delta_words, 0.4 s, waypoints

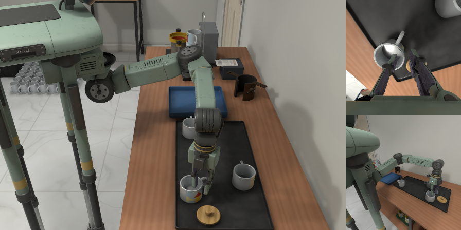R 97 796 782, -1 100 -2, 91 0 -41, 30. Base. Camera 1674, 0 56 83, 100 -1 0

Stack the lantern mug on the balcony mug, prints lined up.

R down 19 tipaway 0 close 14 B500500500
